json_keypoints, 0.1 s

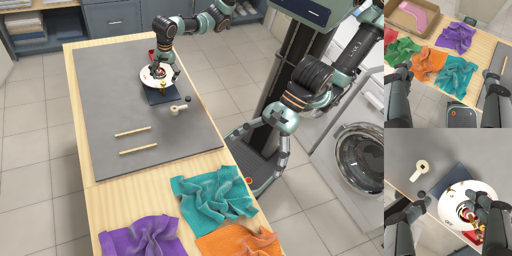R 444 -315 146, 1 0 -100, 45 -89 1, 63, tips 0 -40 146, 12 39 146, -12 40 147. L 603 239 349, 58 0 -82, 0 -100 0, 126, tips 0 75 145, 12 -74 147, -12 -74 147. Base. Camera 1025 380 933, -47 -41 -78, -72 69 7
{"right": {"points": [443.1, -314.5, 266.3, 425.1, -278.2, 146.0, 462.7, -351.9, 146.6], "thumb": [0.0, -40.3, 145.6], "index": [11.5, 39.5, 146.3], "middle": [-11.5, 39.5, 146.7]}, "left": {"points": [533.5, 238.7, 446.7, 603.0, 165.9, 348.7, 602.9, 312.0, 349.0], "thumb": [0.0, 75.1, 145.4], "index": [11.5, -74.1, 146.5], "middle": [-11.5, -74.1, 146.5]}, "base": [0.0, 0.0, 0.000]}

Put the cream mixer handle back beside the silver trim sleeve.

{"right": {"points": [447.3, -298.8, 258.3, 415.5, -273.4, 138.0, 479.6, -326.2, 138.6], "index": [11.5, 39.7, 146.3], "middle": [-11.5, 39.5, 147.1]}, "left": {"points": [533.4, 238.8, 446.7, 602.9, 166.0, 348.7, 602.8, 312.1, 349.0]}}
